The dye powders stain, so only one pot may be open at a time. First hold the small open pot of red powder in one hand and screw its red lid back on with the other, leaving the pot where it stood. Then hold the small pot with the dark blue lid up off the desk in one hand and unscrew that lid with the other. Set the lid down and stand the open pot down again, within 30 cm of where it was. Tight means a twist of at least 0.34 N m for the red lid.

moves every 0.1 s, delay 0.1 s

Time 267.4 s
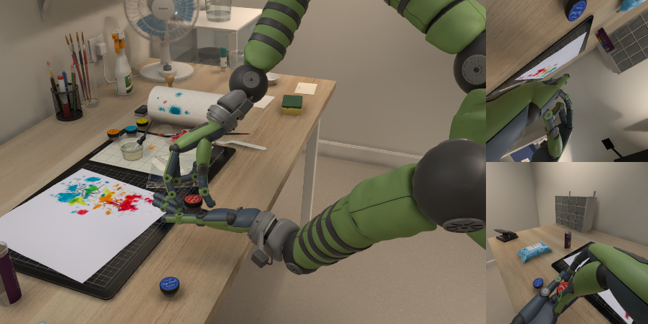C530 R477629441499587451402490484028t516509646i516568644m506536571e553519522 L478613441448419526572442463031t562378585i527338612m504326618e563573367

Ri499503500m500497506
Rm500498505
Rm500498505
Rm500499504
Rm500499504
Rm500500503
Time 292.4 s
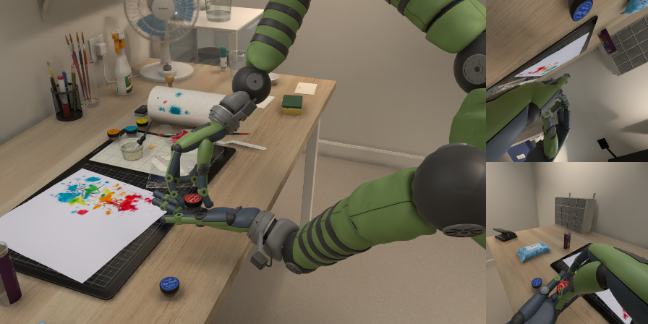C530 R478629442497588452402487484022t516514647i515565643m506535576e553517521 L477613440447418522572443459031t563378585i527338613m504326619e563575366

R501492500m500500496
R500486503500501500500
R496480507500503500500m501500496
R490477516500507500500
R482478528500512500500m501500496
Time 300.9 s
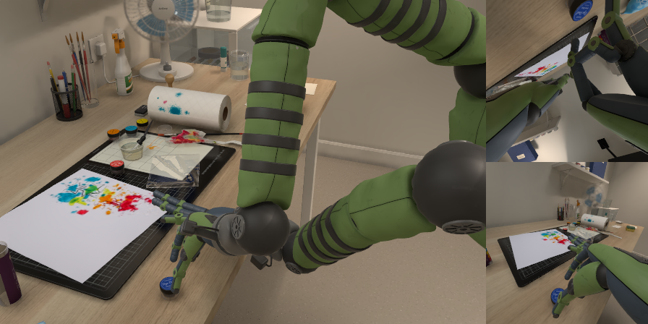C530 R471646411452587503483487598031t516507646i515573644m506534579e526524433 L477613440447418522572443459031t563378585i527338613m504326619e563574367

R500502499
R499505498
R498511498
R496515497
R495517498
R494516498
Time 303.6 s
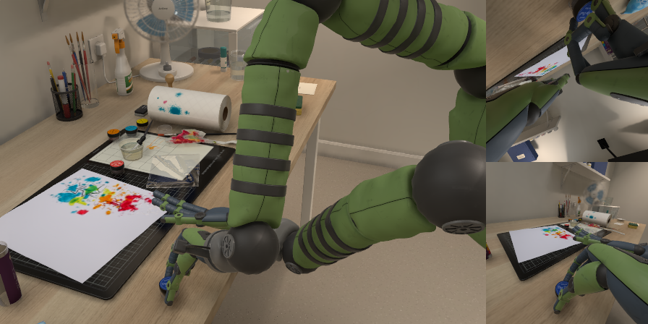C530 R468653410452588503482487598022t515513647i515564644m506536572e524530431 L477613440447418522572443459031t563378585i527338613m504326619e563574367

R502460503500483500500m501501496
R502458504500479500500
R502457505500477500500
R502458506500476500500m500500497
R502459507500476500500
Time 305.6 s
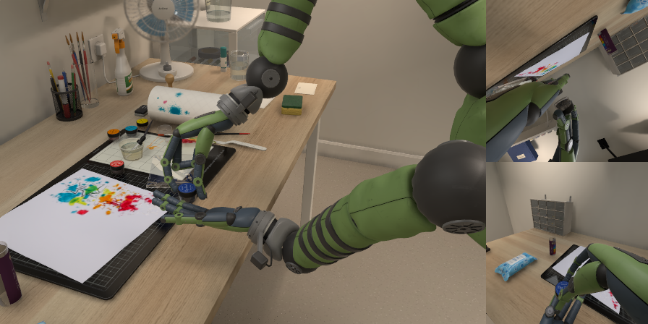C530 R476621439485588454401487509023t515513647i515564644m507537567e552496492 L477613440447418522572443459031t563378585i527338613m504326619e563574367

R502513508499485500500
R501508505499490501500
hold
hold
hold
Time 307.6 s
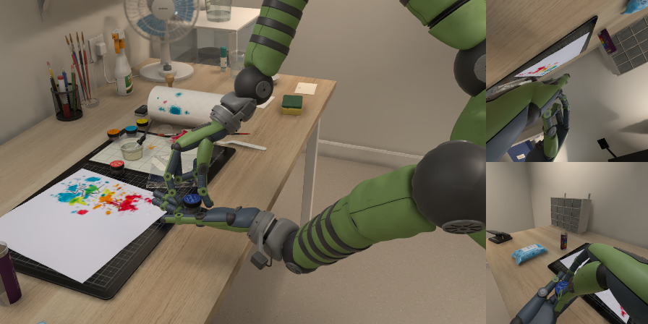C530 R477629442494587452402487489027t517510646i515566644m507537568e548506503 L477613440447418522572443459031t563378585i527338613m504326619e563574367

Rm500500499
Rt499500500i500504500m500500502
Rt499502500m500497509
hold
Rt499502500m500499505
Rm500500503
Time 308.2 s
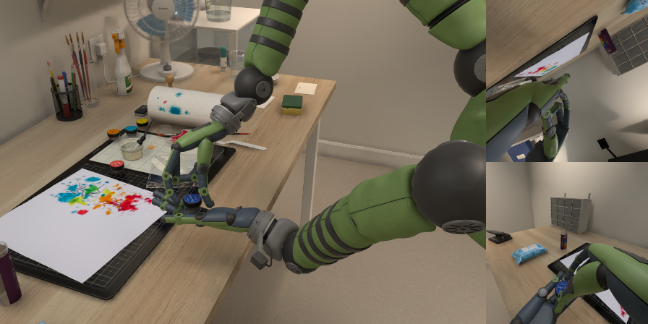C530 R477629442494587452402487489029t516509646i515571644m506535575e548506503 L477613440447418522572443459031t563378585i527338613m504326619e563574367

Rm500500503
hold
R501498500t499496499i500505500m500500503
R502496501
R502491503
R502484505m500499502
R502479507500499501500
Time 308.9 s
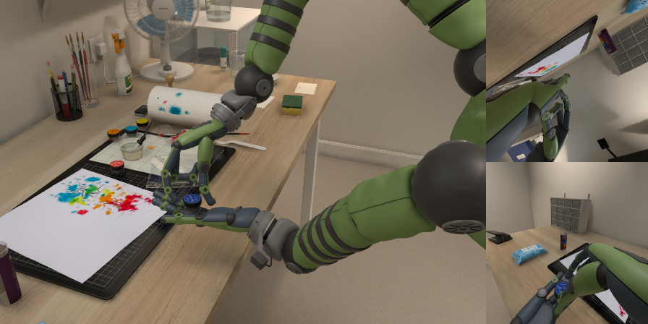C530 R477628443494587452401487489034t516507646i515576644m506535578e549505504 L477613440447418522572443459031t563378585i527338613m504326619e563574367

R502477507500497502500
R502481506500492504500e515501519
R502486503499487506500m500499502
R501492502499483509500
R501496500498480510500
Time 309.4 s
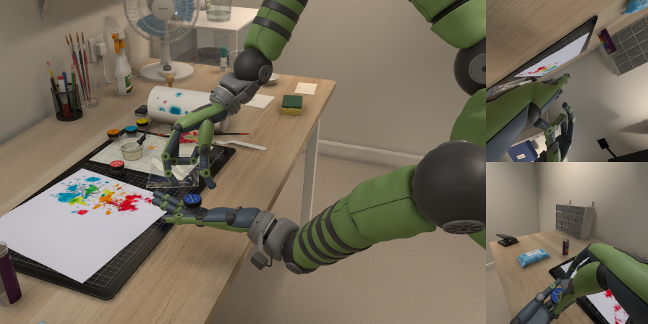C530 R477620445495587451404482479034t516506646i515576644m506535579e556503509 L477613440447418522572443459031t563378585i527338613m504326619e563574367

R501497499498479511500t499499500
R501499498498479511500
R502499499498479511500
R502499498498480511500
R502499499498480510500
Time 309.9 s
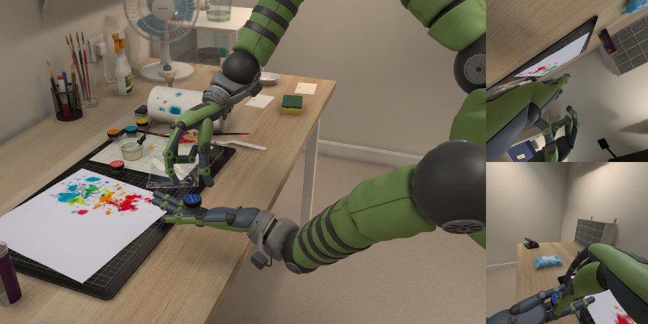C530 R477620445496585447418467453035t516505646i515576644m506534579e555511517 L477613440447418522571443459031t563378585i527338613m504326619e563574367

R502499498498479510500
R501499499499478511500
R501499498498478511500
R501499498498478511500
R501498498498479511500
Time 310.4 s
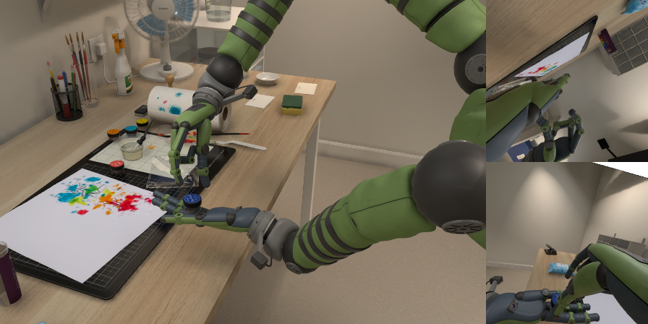C530 R477620445499583445442455433035t516505646i515576644m506534580e551516517 L477613440447418522571443459031t563378585i527338613m504326619e563574367

R501498498499480511500e487517500
R501498499499480510500
R501498498498480510500
R500498498498479511500
R500499498498479511500
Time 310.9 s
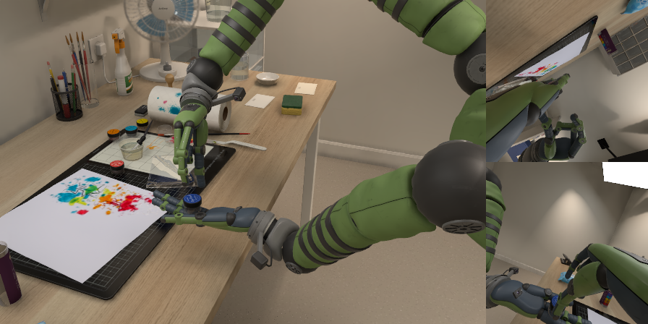C530 R478619444504582443472446421035t516505646i515576644m506534580e545522516 L477613440447418522572443459031t563378585i527338613m504326619e563574367

R500498498498479511500
R501499498499482509500
R501498499499487507500
R502499499500492504500
R501498500500496502500
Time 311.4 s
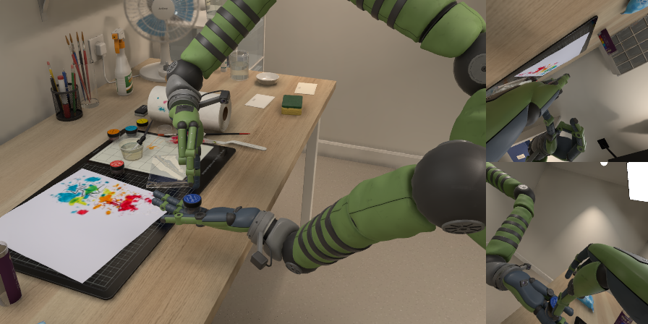C530 R477619443507582443500443418035t516505646i515576644m506534580e540528514 L477613440447418522571443459031t563378585i527338613m504326619e563574367

hold
hold
hold
R502499499i500501500
Rt512506501i501514501m500497508
Rt548534494i503541497m499510540
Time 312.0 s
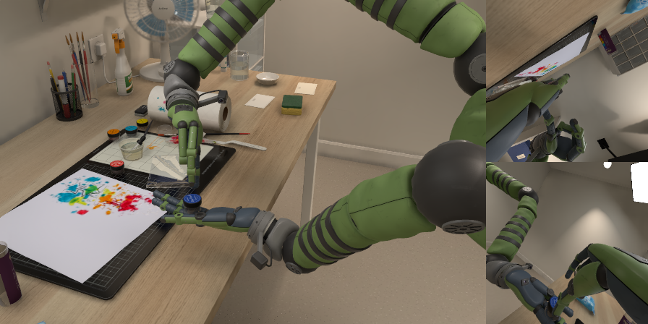C530 R477619443508582443503443418035t516505646i515577644m506534580e539528514 L477613440447418522572443459031t563378585i527338613m504326619e563574367

Rt565565475i508562486m497564568
Rt550587453i511569468m498624543
Rt505585445m499623502
Rt489553462
Rt486524483i502506493m501523483
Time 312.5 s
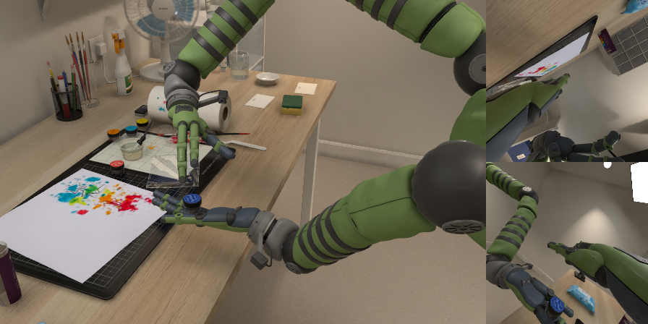C530 R478619443508582443503443418037t581606594i526659616m504656635e539528514 L477613440447418522572443459031t563378585i527338613m504326619e563574367

Rt488508497i501502498m500510490
R501500500t490505498m500507493
R501503500
R501508499m500503498
R501517499e494517504
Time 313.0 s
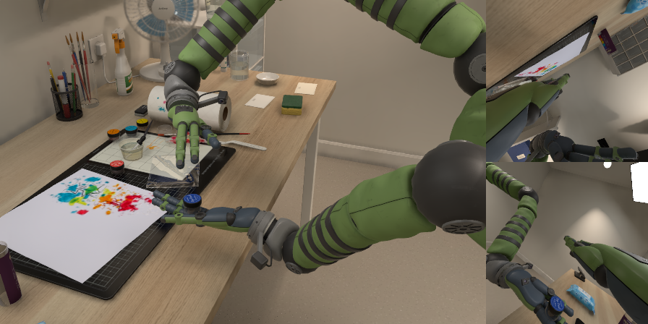C530 R477620443508582443503443418031t563622585i527662612m504673619e539528514 L477613440447418522572443459031t563378585i527338613m504326619e563574367

R501526499
R501534500
R502538500
R502538499
R502535500
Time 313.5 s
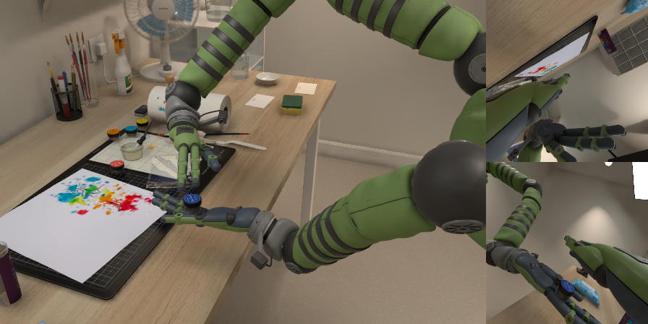C530 R477632443508582443503443418031t562622584i527662612m504674619e536537515 L477613440447418522571443459031t563378585i527338613m504326619e563574367

R501527499
R501519500
R501510499
hold
hold
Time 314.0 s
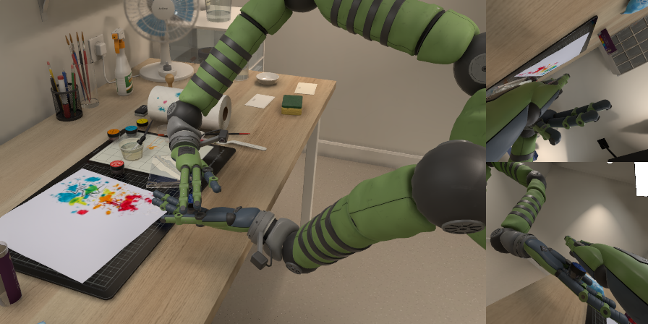C530 R478642443508582443503443418031t562622584i527662612m504674619e533545515 L477613440447418522572443459031t563378585i527338613m504326619e563574367

hold
R501502500
R501505500
R501511500
R501513500
R501515500
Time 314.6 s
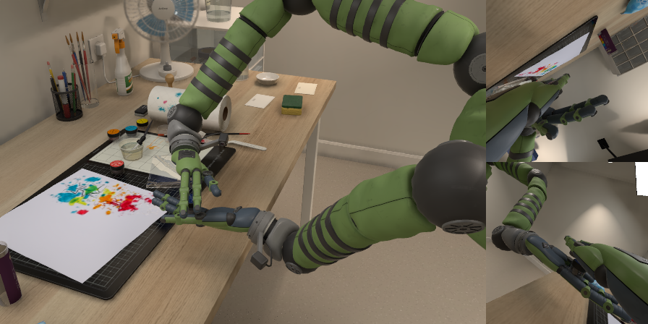C530 R477645443508582443503443418031t562622584i527662612m504674619e532546514 L477613440447418522572443459031t563378585i527338613m504326619e563574367

R501514500
R501512499500500501500
R501509499e495507495
R501506499e495504494
R501503500e494501492
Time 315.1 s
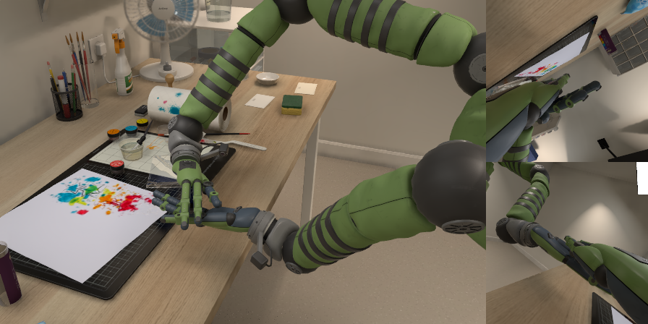C530 R477650443508582443503442418031t562622584i527662612m504674619e531551514 L477613440447418522572443459031t563378585i527338613m504326619e563574367

R501502500e496502495
R501502500e497502496 L501498500
R501502500m500499501 L501496500
R502503500m500499500 L501494500
R502504500501500500500 L500492500500500501500
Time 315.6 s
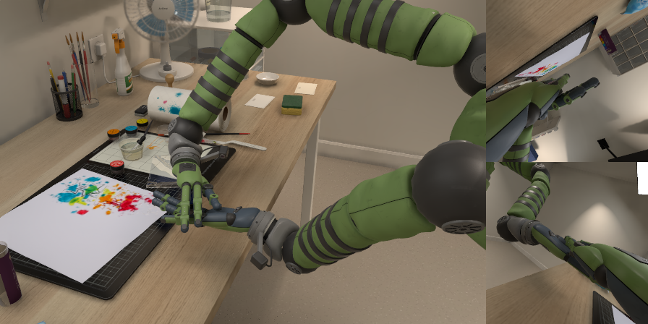C530 R477652443507582443503442418031t562622584i527663612m504674619e529551512 L477613440447418522571443459031t563378585i527338612m504326619e563574367

R502506499m500500499 L500491499
R502506499 L500491500501500501500
L500492500
Ri499497503m500499501 Li500501501
Ri499497504m500499502 Lm500502502
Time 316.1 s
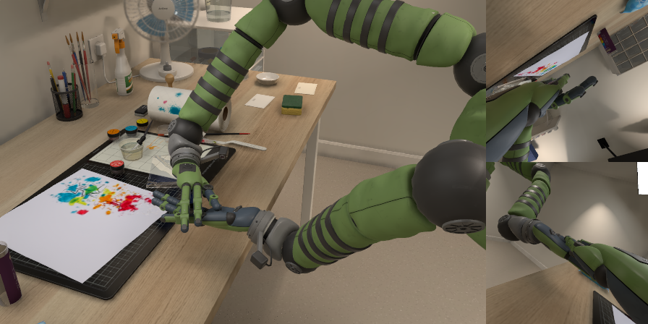C530 R477652443507582443503442418032t562622584i527664610m504674618e529551512 L477612440448418522572443459032t563378585i527337611m504325617e563574367

Ri499496504m500498502 Li500501502m500502503
Ri500497504
Ri500496505m500499502 Li500502503m500503503
Ri500496505m500498503 Li500501501m500503503
Ri499496505m500498503
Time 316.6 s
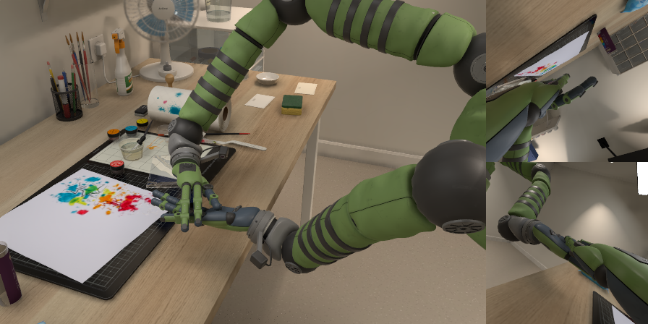C530 R477652443507582443503442418032t562622584i527663611m504674618e529551512 L477612440448418522572444459032t563378585i528336610m505325618e563574367

Rm500498503 L500493500i500502502m499501502
Li499504504
Li499505505
Rm500499501 Li499504504
Rm499500500 Li500503504m500502502
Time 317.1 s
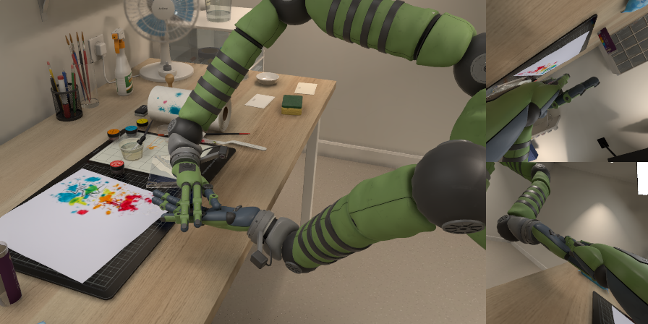C530 R477652443507582443503442418032t562622584i527662613m504675618e529551512 L477612440448418522572444459031t563378585i527339613m504325618e563574367

R503509500502500499500 L499491500501500501500i500503504
R503511500i500498503m500499501 L499489500501500502500i500503503m500503503
R504513501503500499500 L499487500502499502500i500502502
R504516501504500499500i500497503 L499484500502499503500
R505518501i500497504m500496504 L498482500i499502503m499503503
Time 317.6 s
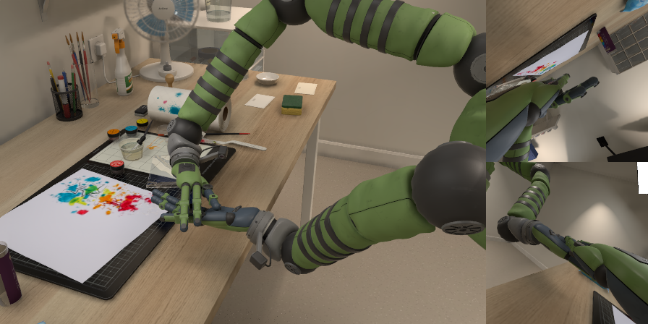C530 R477652443508582443503443418033t562622584i527665609m504676617e529551511 L477612440449417521573445459030t563378585i527339613m504326618e563574367

R505520500505500499500i500496505 L497479500502500503500
R505522500505500499500i500494507m500495505 L496477500503500503500i499503504m499504505
R506524500506500499500i499493508m500496505 L496475500504500504500i500503504
R506526500506500499500i499492510m500495505 L495473501504499504500m500504506
R507528500507500499500i499492509 L495470501504499505500i499504506m499505506
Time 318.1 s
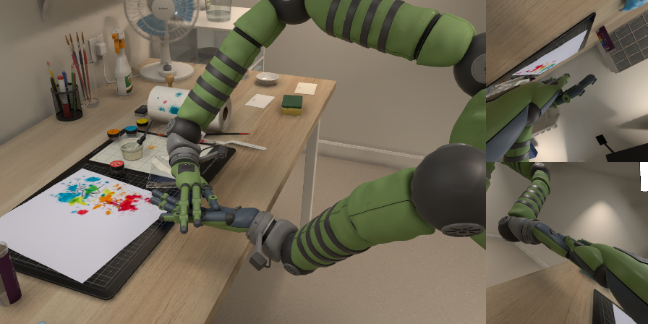C530 R477652444508583445503444417034t562622584i527665608m505676616e529550510 L478612439450416521573446459033t563378585i528336610m504324616e563575367

R507529500m499495506 L495468501i499506507m499507508
Ri499491511m499495506 Lm499508510
R501499499500500500500m499492509 L501499500500500500500i499506508m499507509
Ri499489513m499491511 L501499499i498507509
Ri500490511m499494507 Li499507508
